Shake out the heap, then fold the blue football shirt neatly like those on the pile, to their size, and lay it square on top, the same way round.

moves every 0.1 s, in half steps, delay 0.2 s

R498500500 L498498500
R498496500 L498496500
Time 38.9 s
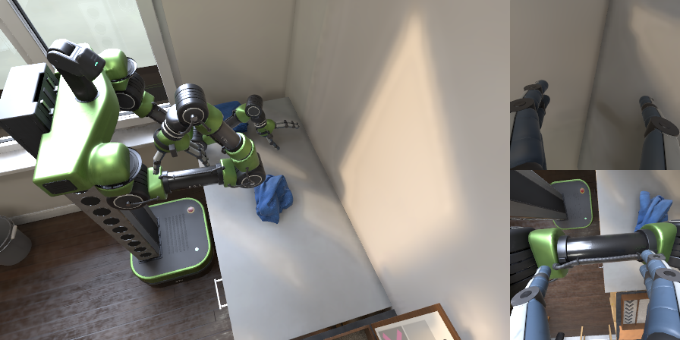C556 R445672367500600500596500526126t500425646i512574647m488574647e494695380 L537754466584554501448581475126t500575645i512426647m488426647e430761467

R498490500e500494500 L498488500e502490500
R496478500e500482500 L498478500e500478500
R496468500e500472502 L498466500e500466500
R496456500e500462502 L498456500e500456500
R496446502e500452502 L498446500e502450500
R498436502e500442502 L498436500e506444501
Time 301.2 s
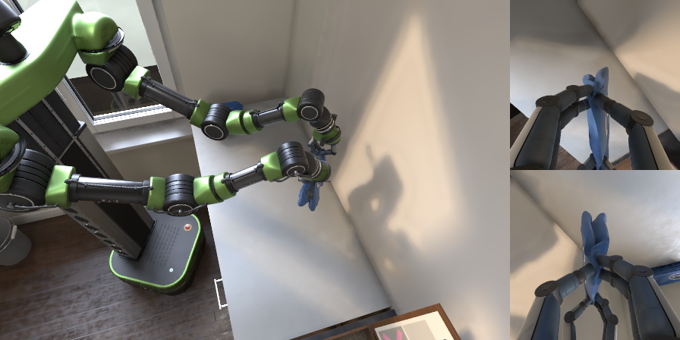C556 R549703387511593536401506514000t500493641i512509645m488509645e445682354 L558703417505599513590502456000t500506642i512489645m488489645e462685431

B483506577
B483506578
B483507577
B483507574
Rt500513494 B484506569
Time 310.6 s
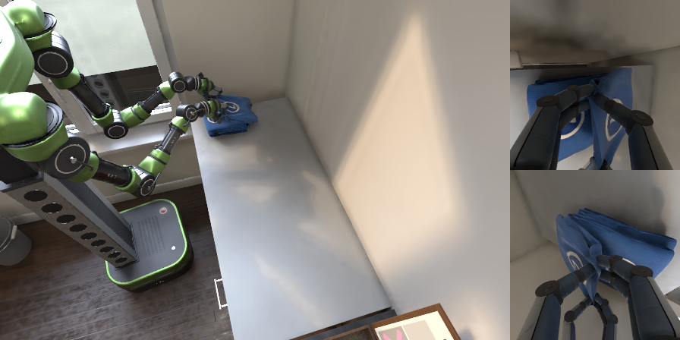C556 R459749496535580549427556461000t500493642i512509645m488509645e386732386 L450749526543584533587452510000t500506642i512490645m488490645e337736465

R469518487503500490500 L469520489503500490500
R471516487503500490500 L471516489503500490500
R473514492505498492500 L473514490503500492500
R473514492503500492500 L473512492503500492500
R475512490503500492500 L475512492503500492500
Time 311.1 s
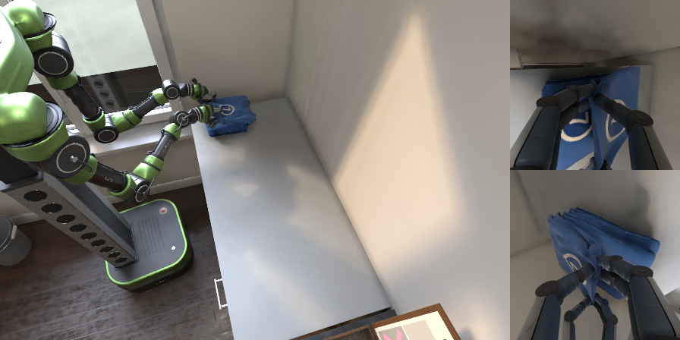C556 R452753494541576551431562462000t500493642i512509645m488509645e382734380 L443753523549580534583446509000t500506642i512490645m488490645e328737459

R475512490503500492500 L475512492503498492500
R477510492503500494500 L477512492503498494500
R485508493502500496500t500514493 L483508492
R490504495 L490504495502500498500
hold
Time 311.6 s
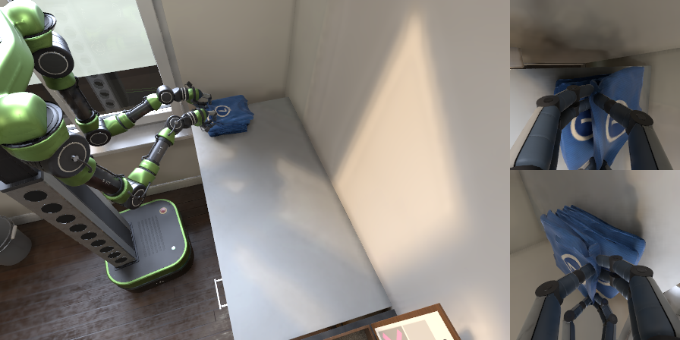C556 R447756492545573552435566463000t500493642i512509645m488509645e379735377 L438756522553577536580441509000t500506642i512490645m488490645e322737455

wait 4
R500498498
R500500498
hold
hold
hold
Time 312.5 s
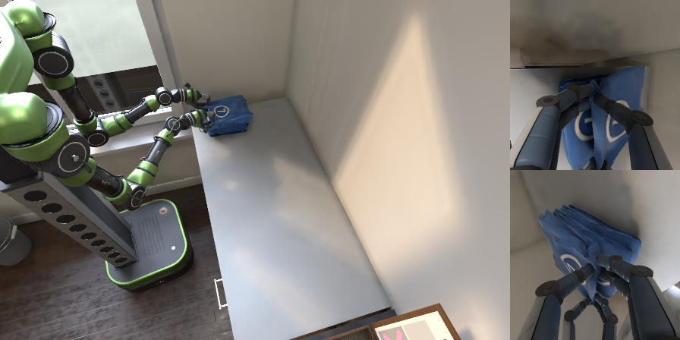C556 R447757492545572553435567464000t500493642i512509645m488509645e379735376 L438757522553577537580441508000t500506642i512490645m488490645e321737455

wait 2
R492500495500500498500 L494500497500500496500
R486502495503500494500 L490504495501502494500
R481504492503500492500 L484506495503502492500
R481506490503502492500 L485506493503502494500
R481506490503502494500 L485506493503502492500
R481508492503502494500 L485506493503502492500
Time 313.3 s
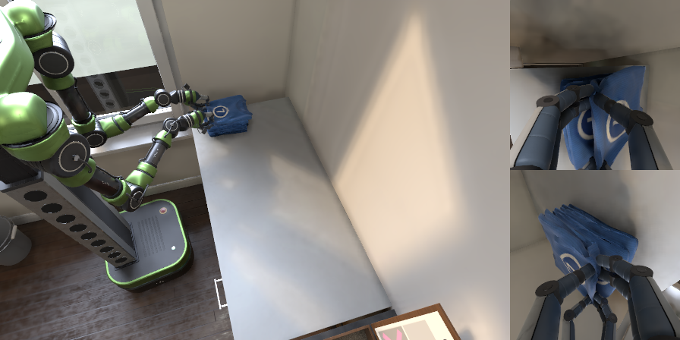C556 R444757491548570553437569465000t500493642i512509645m488509645e377735374 L436758521556574537578438507000t500506642i512490645m488490645e318737453

R481506492505500494500 L484508495503502492500
R481506492505500494500 L486506495503500494500
R485502493 L490504495502500496500
hold
R496498498500500498500
